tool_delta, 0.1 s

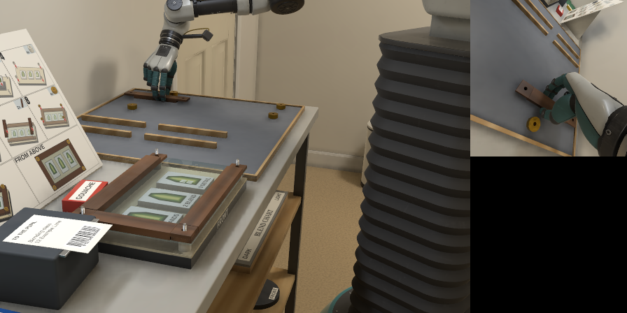R -190 411 1566, -8 100 2, -29 0 -96, 27, tips 15 25 124, 24 66 125, 7 66 125, -10 40 66, -21 39 59. Base. Camera 434, 1 35 94, 100 -3 0

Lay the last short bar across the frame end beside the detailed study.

R499500489500500500484t502519495i499492498m499490497r500500497l501500498 B500500500
